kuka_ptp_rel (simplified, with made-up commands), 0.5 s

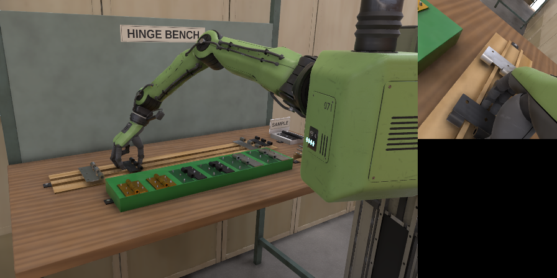R joints -58 118 63 38 98, 475 -566 24, -13 -7 -99, 92 38 -14, 44, tips 15 18 124, 24 76 125, 6 76 125, -10 40 66. Torso joints 653. Base. Camera 413 497 431, -18 -94 -29, -98 18 2

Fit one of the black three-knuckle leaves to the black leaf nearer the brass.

GRIP(26.0)
SET_thumb({thumb_x -0.1, thumb_y 8.2, thumb_z -1.4})
SET_index({index_x 0.5, index_y -7.0, index_z -0.9})
SET_middle({middle_x 0.0, middle_y -6.2, middle_z -0.8})
SET_ring({ring_x 0.0, ring_y 0.1, ring_z -4.6})
